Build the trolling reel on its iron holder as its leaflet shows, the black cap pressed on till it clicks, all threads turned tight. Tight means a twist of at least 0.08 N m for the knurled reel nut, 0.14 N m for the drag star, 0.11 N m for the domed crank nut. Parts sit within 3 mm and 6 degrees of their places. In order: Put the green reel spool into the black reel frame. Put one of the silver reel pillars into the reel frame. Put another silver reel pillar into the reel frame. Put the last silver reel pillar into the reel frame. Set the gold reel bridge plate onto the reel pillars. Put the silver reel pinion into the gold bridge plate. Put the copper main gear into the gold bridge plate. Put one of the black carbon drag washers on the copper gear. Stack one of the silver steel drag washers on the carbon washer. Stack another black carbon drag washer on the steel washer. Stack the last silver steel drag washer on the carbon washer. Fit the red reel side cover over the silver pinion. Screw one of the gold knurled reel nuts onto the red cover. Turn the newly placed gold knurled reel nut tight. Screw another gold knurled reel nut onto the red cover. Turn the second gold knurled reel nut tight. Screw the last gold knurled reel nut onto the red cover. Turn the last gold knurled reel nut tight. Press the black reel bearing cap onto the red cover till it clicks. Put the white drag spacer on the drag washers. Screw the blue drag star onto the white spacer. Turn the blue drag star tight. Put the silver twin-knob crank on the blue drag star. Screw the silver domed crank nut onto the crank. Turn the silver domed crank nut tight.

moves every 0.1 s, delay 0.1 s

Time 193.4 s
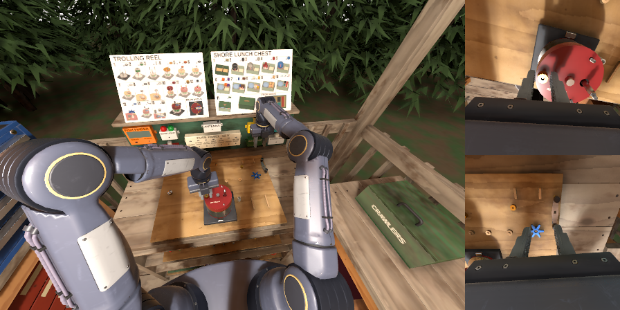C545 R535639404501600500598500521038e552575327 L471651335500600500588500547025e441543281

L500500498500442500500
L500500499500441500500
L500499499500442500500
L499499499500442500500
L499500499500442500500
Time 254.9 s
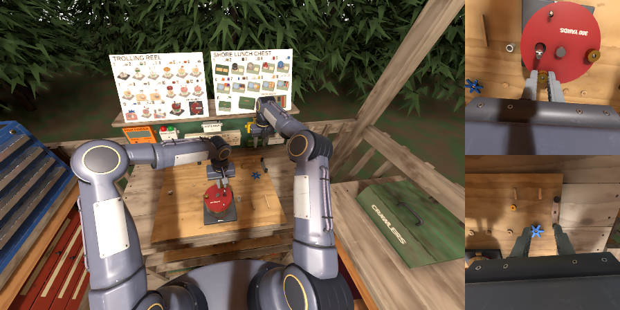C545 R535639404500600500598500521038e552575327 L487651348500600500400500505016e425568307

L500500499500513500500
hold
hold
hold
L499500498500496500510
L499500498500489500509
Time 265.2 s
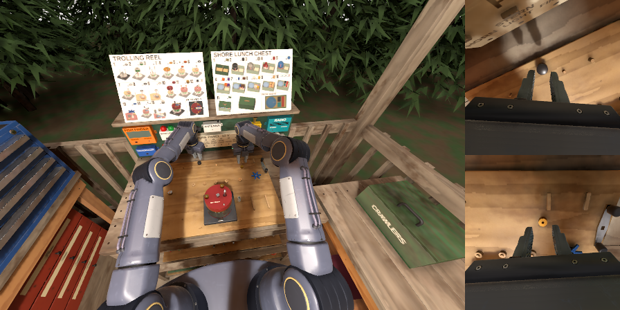C545 R513667401500600500598500521031e542584332 L448667409506599513592499462025e436599323

hold
L500498497
hold
L500499498
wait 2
R501508498
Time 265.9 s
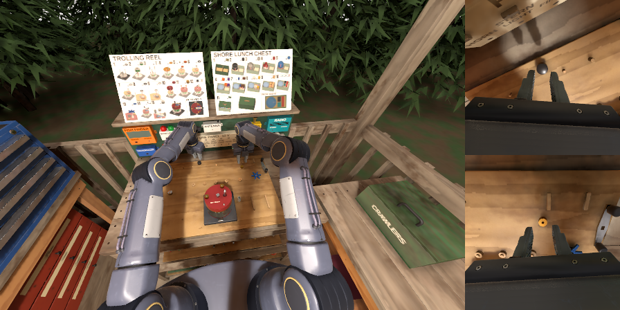C545 R513667401500600500598500521031e542584332 L448667409506599513592499462025e436599323

R501517498501500501500
R501522499
R500520499
R500516499
R500510499
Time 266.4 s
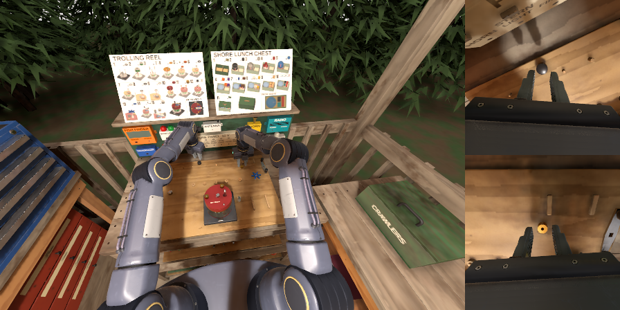C545 R513677401500600500598500521031e542588334 L448667409506599513592499462025e436599323

R501504499
R501501499
hold
hold
R500499498500500500469
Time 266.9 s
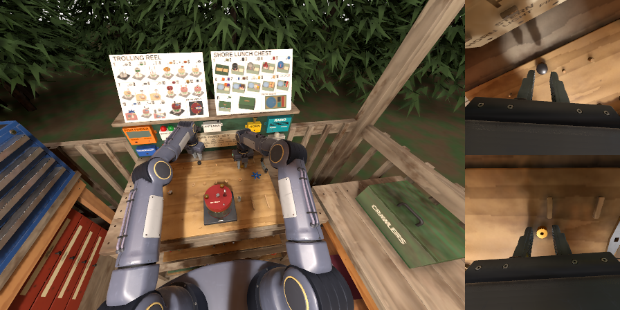C545 R513679401500600500598500521031e542589334 L448667409506599513592499462025e436599323

hold
hold
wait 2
R500499499
R499497498500499500500
R498485493500493500500
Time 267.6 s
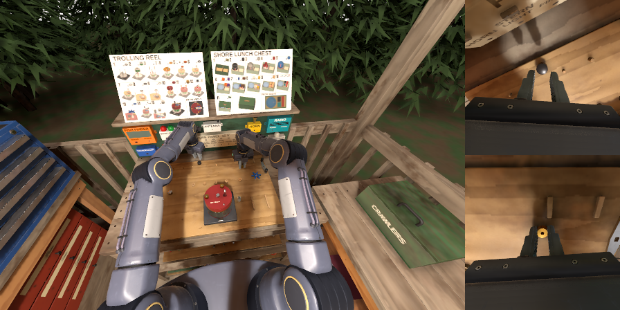C545 R513679401500600500598500522016e542589334 L448667409506599513592499462025e436599323

R496472487500484499500
R493465475500468499500
R489468464500454500500
R487470459500446500500e518470483
R487474457499445500500
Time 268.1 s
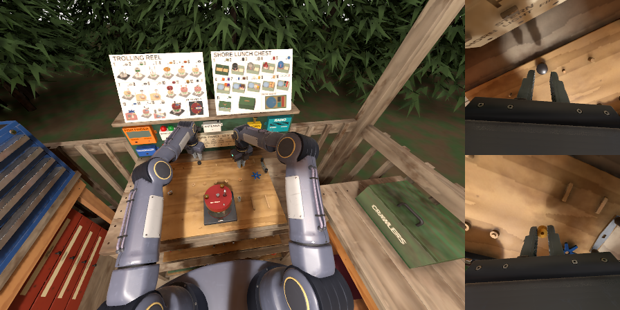C545 R510666391500600501580499560016e546576328 L448667409506599513592499462025e436599323

R488476457499445500500
R488476457499444500500
R487475457500443500500
R487476457500444500500
R487476457500444500500 L500499498
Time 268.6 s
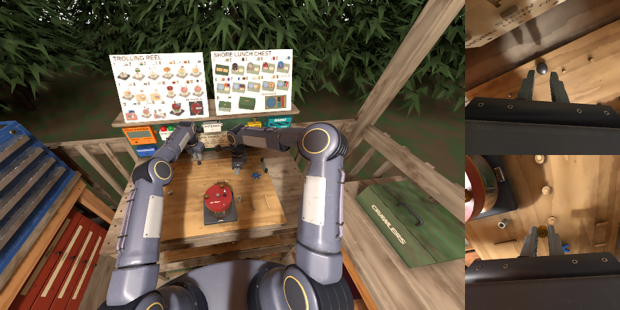C545 R503652367500600501480499598016e556562317 L448667409506599513592499462025e436599324

R487476458499445499500
R487476459499445499500e511493490
R487476457499444500500e512494491
R488476457500444500500
R487477458500445500500
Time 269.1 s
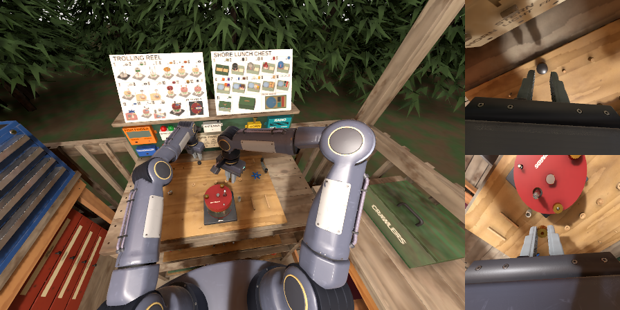C545 R496640346500600500406500535016e562556310 L448667409506599513592499462025e436599324

R487483457499444500500
R488493459499447500500
R491513470499460500500
R494530482499476500500
R497532492500490501500
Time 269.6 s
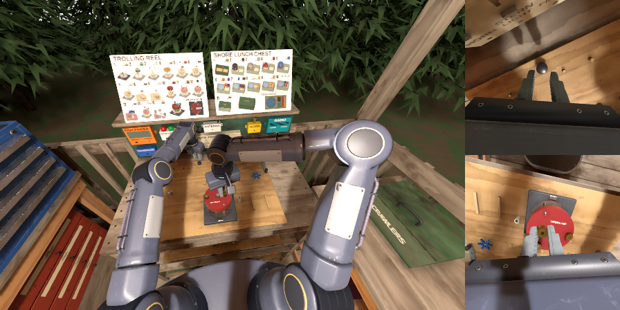C545 R490638327500600500412500452016e562558311 L448667409506599513592499462025e436599324

R499523497
R500511498
hold
hold
hold
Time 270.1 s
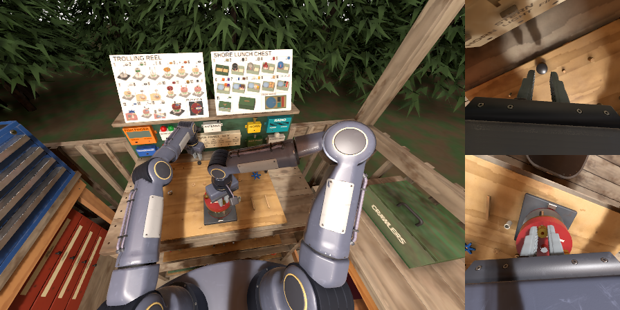C545 R489647326499600500415500447016e562559313 L448667409506599513592499462025e436599324

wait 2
R501500500
hold
R500499500
hold
R500499499
hold
R500500499500500499500
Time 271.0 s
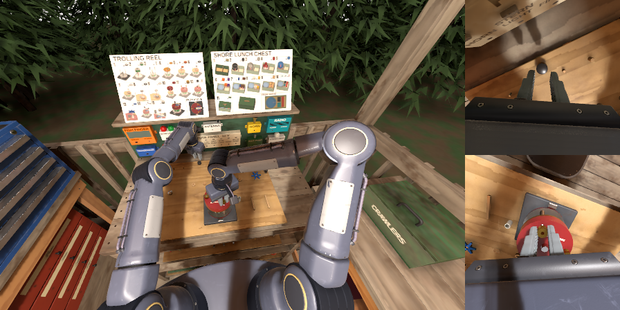C545 R490647326499600500415500447016e562559313 L448667409506599513592499462025e436599324

R500501499
R500503499
R500503499
R500503499
R500503499
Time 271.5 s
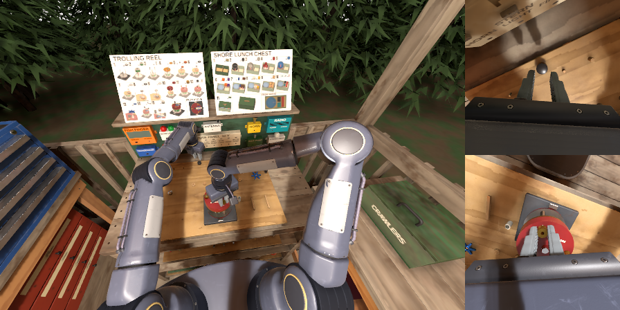C545 R490648326500600500415500447016e561560314 L448667409506599513592499462025e436599324

R500504499
R500504499
R500504499
R500503499
R500502499
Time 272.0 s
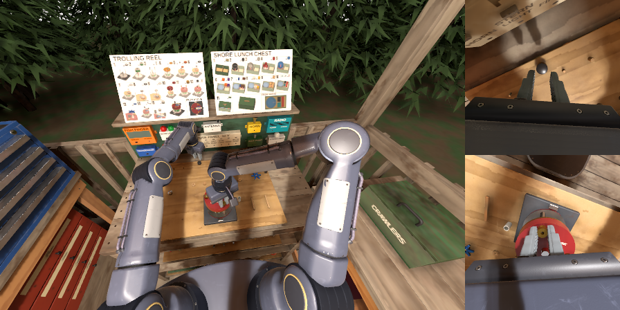C545 R490650326500600500415500447016e560561315 L448667409506599513592499462025e436599324

R500499499
hold
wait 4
R500499499500504500500
R500499499500511501500
R500499498500529501500
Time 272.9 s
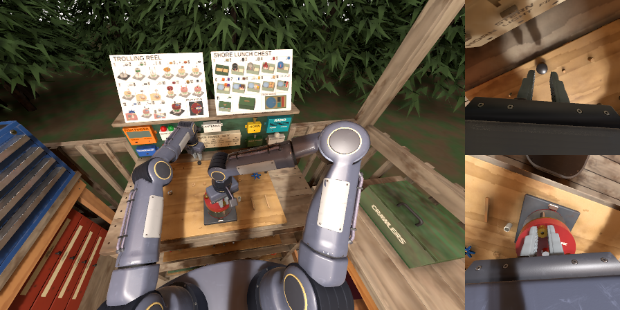C545 R490650326500600500411500454016e560560314 L448667409506599513592499462025e436599324

R500500498500547500500
R500500498500557500500
R499500498500558500500
R499500498500558500500
R499500498500558500500
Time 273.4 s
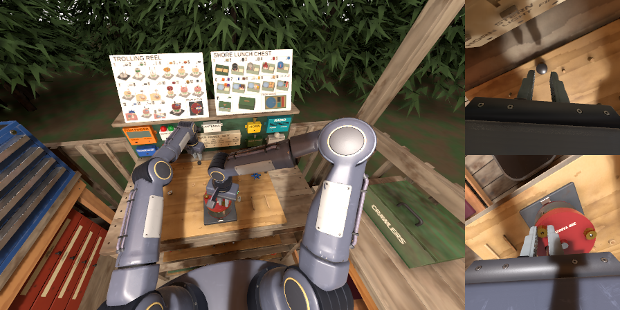C545 R490650326500600500411500546016e556554308 L448667409506599513592499462025e436599324

R499500498500559500500
R499499499500559500500
R499500499500559500500
R499500499500558501500
R498500499500558501500
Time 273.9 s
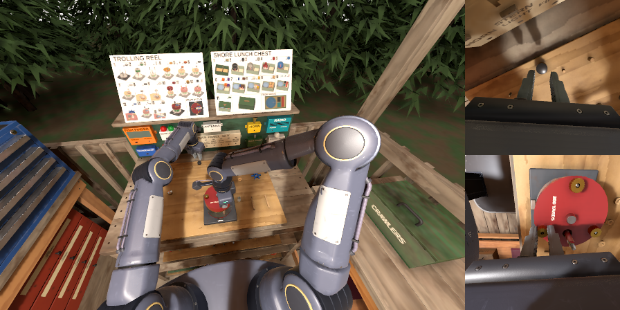C545 R490650326500600500496500600016e550548302 L448667409506599513592499462025e436599324

R498499499500559500500e490495492
R499500499500559500500
R499500500501558500500
R499500500501558500500
R499499500501557500500
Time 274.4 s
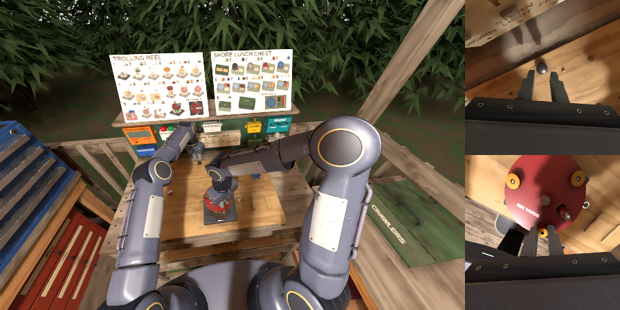C545 R490650326501600500585499552016e545545297 L448667409506599513592499462025e436599324

R499499500501559500500
R499499500501558500500
R499499500501557500500
R499499500501557500500
R500499500501558500500
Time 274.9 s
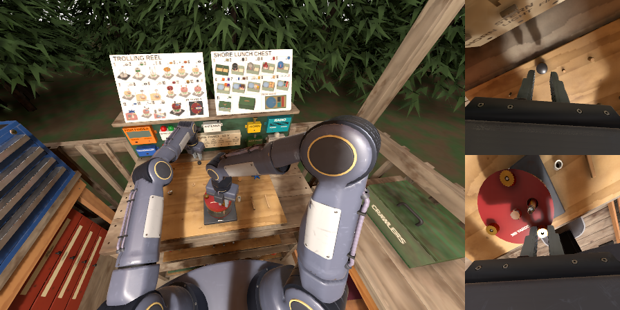C545 R490650326501600500587499451016e539542291 L448667409506599513592499462025e436599324

R500499500501559500500
R500500500500558500500
R500500500500559500500
R500500499501558500500
R500499499501555500500e488498491
